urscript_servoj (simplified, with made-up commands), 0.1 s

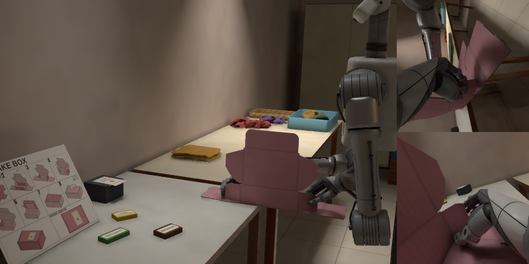R joints 0 27 -25 102 81 -21 1, 547 -107 811, 15 88 -45, 96 -1 29, 69, tips 12 10 134, 24 96 135, 6 94 135, -12 95 132. L joints -10 13 -88 109 -61 -61 3, 237 -110 826, 75 15 -65, -23 97 -4, 0, tips 18 -46 131, 26 -59 134, 6 -59 134, -11 -59 132. Torso joints 800. Base. Camera -41 1653 1429, 38 -90 -19, -92 -40 2
right: servoj([0.0070, 0.4682, -0.4314, 1.7771, 1.4186, -0.3611, 0.0091])
right: rq_move(86)
right: set_thumb([0.012, 0.010, 0.134])
right: set_index([0.024, 0.096, 0.135])
right: set_middle([0.006, 0.094, 0.135])
right: set_ring([-0.012, 0.095, 0.132])
left: servoj([-0.1668, 0.2190, -1.5416, 1.8997, -1.0560, -1.0662, 0.0489])
left: rq_move(255)
left: set_thumb([0.018, -0.046, 0.131])
left: set_index([0.026, -0.059, 0.134])
left: set_middle([0.006, -0.059, 0.134])
left: set_ring([-0.011, -0.059, 0.132])
set_torso([0.800])
set_base([0.000, 0.000, 0.0000])

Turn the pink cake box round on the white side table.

right: servoj([0.0095, 0.4623, -0.4359, 1.7581, 1.4565, -0.3475, -0.0529])
right: rq_move(63)
right: set_thumb([0.010, 0.000, 0.133])
right: set_index([0.025, 0.095, 0.135])
left: servoj([-0.1614, 0.2826, -1.5287, 1.9582, -1.0417, -1.0314, 0.0695])
left: set_thumb([0.022, -0.076, 0.115])
left: set_index([0.021, -0.037, 0.123])
left: set_middle([0.006, -0.052, 0.130])
left: set_ring([-0.011, -0.055, 0.129])
set_torso([0.799])
set_base([0.000, 0.000, 0.0005])
